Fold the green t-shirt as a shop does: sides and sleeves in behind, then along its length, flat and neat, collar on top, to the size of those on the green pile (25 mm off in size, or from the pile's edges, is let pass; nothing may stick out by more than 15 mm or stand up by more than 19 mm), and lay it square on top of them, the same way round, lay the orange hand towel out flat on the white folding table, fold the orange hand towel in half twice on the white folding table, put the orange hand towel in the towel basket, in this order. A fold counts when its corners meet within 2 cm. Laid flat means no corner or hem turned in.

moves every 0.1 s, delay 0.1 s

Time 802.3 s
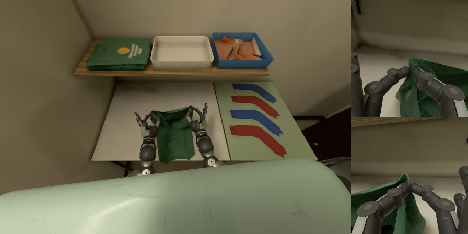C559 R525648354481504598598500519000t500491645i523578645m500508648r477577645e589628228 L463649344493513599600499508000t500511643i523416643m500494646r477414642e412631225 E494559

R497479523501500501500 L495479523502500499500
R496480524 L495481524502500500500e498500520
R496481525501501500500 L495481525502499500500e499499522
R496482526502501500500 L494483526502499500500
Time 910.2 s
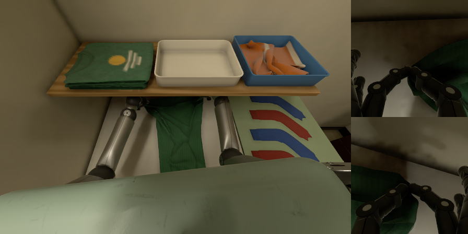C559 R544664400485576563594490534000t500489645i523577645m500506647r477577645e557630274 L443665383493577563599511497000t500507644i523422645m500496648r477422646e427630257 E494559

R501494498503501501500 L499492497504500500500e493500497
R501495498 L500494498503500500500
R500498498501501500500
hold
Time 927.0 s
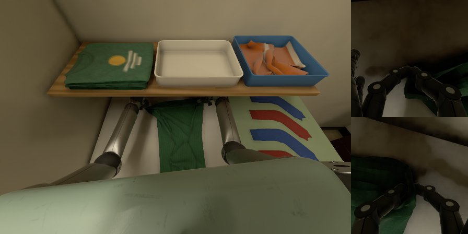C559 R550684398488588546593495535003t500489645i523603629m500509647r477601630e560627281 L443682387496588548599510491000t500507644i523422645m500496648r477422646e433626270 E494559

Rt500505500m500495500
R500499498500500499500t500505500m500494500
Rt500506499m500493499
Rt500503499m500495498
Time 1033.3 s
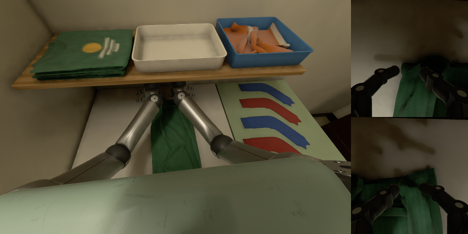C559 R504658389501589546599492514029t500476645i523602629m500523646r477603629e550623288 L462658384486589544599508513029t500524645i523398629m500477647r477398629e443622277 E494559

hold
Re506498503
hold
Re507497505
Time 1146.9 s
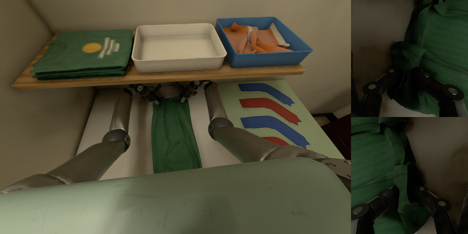C559 R507671393453587514513491599001t500481643i523590640m500499644r477590639e545612302 L470671388542587526538509408000t500510644i523415642m500492647r477411640e443613289 E494559

R500487498503500500500i500498501r500497502 L501488498502500501500i500502501m500546462
R500486497503500499500i500497502r500497502 L501486497503500501500i500504502
R501485496503500499500i500496502 L501486496503500501500i500504502
R501487495503500500500 L500486496502500501500
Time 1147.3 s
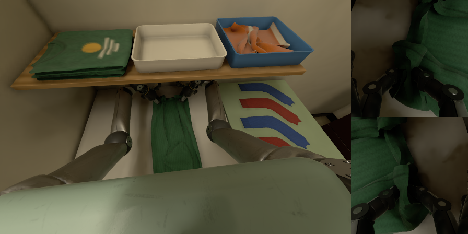C559 R508667392453587517513488598001t500481643i523587641m500499644r477587641e543613300 L470666387541587528537512408000t500510644i523417643m500492647r477411640e445614287 E494559

R501488495503500500500i500499501 L500488495502500501500i500503501
R502489495503500500500i500498501 L500489495502500501500
R501489495502500500500 L500490494502500501500i500503501
R501493496i500501499 L500493496t500470481
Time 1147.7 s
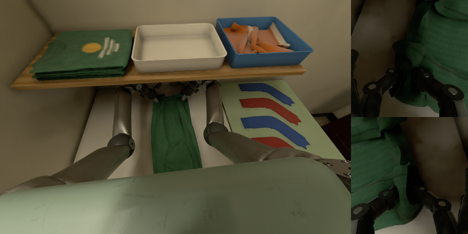C559 R508661390454586521513483598001t500481643i523584643m500499644r477586642e539615297 L470661385539587532538516409000t500510644i523421645m500492647r477411640e448616284 E494559

Ri500500499
R500499499i500499500
Ri500497501
Ri500495502
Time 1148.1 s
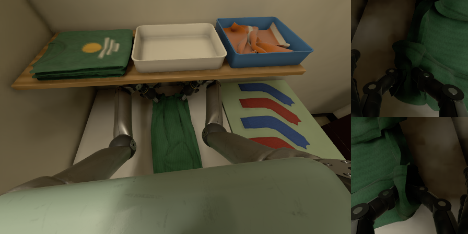C559 R508660390454586521513483598001t500481643i523583643m500499644r477586642e539615297 L470660385539586532537517409000t500510644i523422645m500492647r477411640e448616284 E494559

hold
hold
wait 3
R501499499
hold
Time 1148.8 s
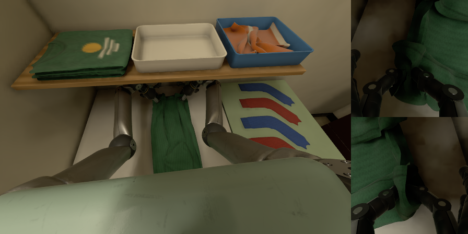C559 R508660390454586521513483598001t500481643i523578645m500499644r477586642e539615297 L470660385539586532537517409000t500510644i523422645m500492647r477411640e448616284 E494559

hold
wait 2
R500498499501500500500e512499505
Re521498508
R501499499e524497510
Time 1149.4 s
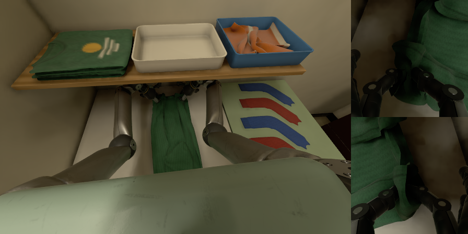C559 R508660390454586522513482598001t500481643i523578645m500499644r477586642e541615297 L470660385539586532537517409000t500510644i523422645m500492647r477411640e448616284 E494559

R501499499500500500500e524496510
Re525495510
Re525494509
Re524493509
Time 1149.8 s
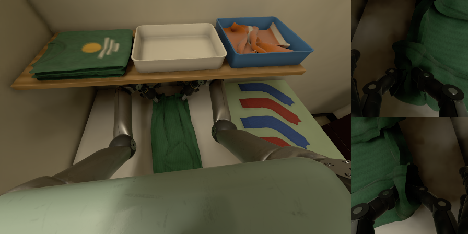C559 R508660390454586522513482597001t500481643i523578645m500499644r477586642e551614301 L470660385539586532537517409000t500510644i523422645m500492647r477411640e448616284 E494559

R500499499e524492509
Re523491509
Re522490509
Re521489509
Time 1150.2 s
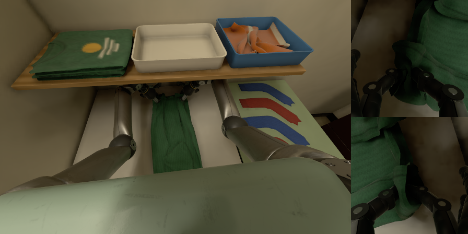C559 R508661390454586522513482598001t500481643i523578645m500499644r477586642e561611304 L470660385539586532537517409000t500510644i523422645m500492647r477411640e448616284 E494559

Re521488509
Re520487509
Re518486510
R500498499e517484510
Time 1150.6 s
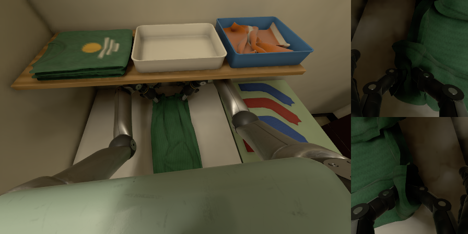C559 R508660390454586522513482598001t500481643i523578645m500499644r477586642e570607307 L470660385539587532537517409000t500510644i523422645m500492647r477411640e448616284 E494559

R500498500e516483510
R501496498501500500500e515487506 L500496497502500500500
R501492495503500499500e514494500 L500492494503500501500
R501487492505500499500e514501494 L500488490505500502500
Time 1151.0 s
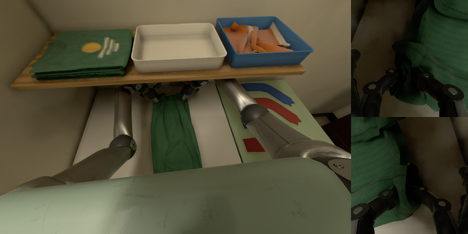C559 R509660389454586523513481597001t500481643i523578645m500499644r477586642e580600309 L470659384538586533537519409000t500510644i523422645m500492647r477411640e449617282 E494559

R502486489506500500500 L500485489506500502500
R502486489506500500500 L500486487506500502500
R501485489506500499500 L500486487506500502500e499506490
R501481489507500499500 L500485486506500502500e496506490
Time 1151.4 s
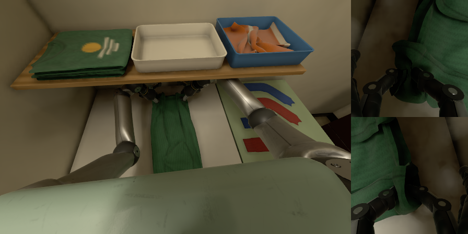C559 R509656386455585528513475596001t500481643i523578645m500499645r477586642e585603305 L470654380536584540537526411000t500510644i523422645m500492647r477411640e452620277 E494559

R500476488508500499500 L499484483506501502500e496505490
R499494493501500500500 L498495494500500499500e496498504
R498494495501500500500
hold
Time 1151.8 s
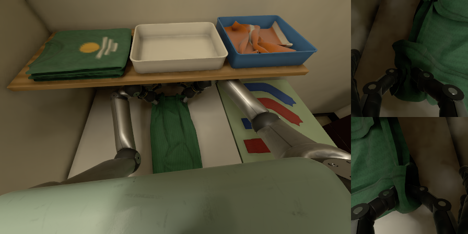C559 R510655381456585530513473595001t500481643i523578645m500499645r477586642e587604301 L470651377535583543537530412000t500510644i523422645m500492647r477411640e452622273 E494559

hold
hold
R499499497500500500500
R499502497 L499498497
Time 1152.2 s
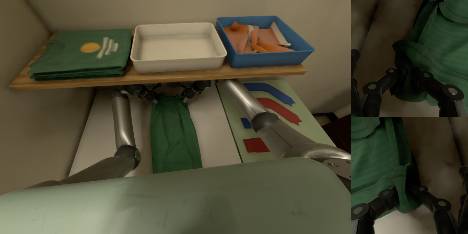C559 R510656382456585530513473595001t500481643i523578645m500499645r477586642e587604302 L470651378535583543537530412000t500510644i523422645m500492647r477411640e452622274 E494559

R499506498
R500509500
hold
hold
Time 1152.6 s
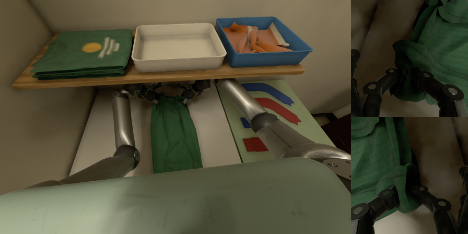C559 R510658383456585530513473595001t500481643i523578645m500499645r477586642e587605303 L470651379535583543537530412000t500510644i523422645m500492647r477411640e452622276 E494559

hold
hold
hold
hold
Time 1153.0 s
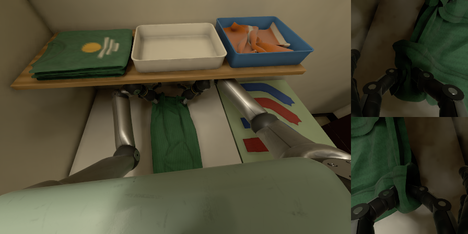C559 R510658383456585530513473595001t500481643i523578645m500499645r477586642e587605303 L470651379535583543537530412000t500510644i523422645m500492647r477411640e452622276 E494559

hold
hold
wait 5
R500499499503499501500 L499499499504501500500
R500499499507498502500 L499499498507503500500
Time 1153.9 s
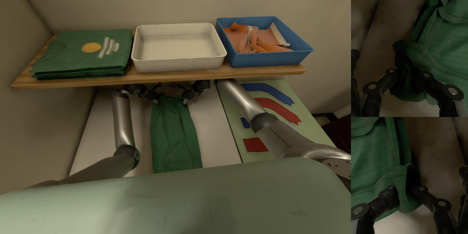C559 R510658383456585530513473595001t500481643i523578645m500499645r477586642e587605303 L470651379535583543537530412000t500510644i523422645m500492647r477411640e452622276 E494559

R500498497508497502500 L499500497508503500500
R500497497509497502500 L500499497508503500500
R500497498509497502500 L499499496509504500500
R501497498510497503500 L499499496510504500500
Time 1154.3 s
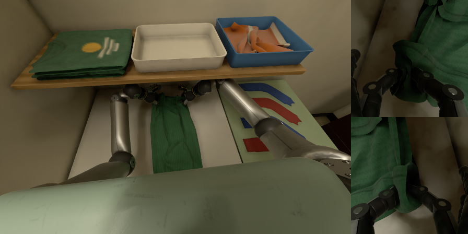C559 R510658383452580537510463592000t500481643i523578645m500499645r477586642e591608298 L470651379536578550533540414000t500510644i523422645m500492647r477411640e446626270 E494559

R500495498510497503500 L500499495510504499500
R501495497511496503500 L500499494510504499500
R501492495511496503500 L499497493511504500500
R502489492512497502500 L500495490512504501500
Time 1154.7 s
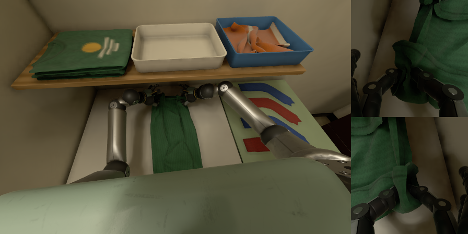C559 R510656382447570547506448585000t500481642i523578645m500499645r477586642e598610289 L470651377540569560528553420000t500510644i523422645m500492647r477411640e440631260 E494559

R501483489512497502500 L501492486512503502500
R501480485512497501500 L502490484512503502500
R502479483513497501500 L501488483512503502500
R502480482513497501500 L502486483511503502500
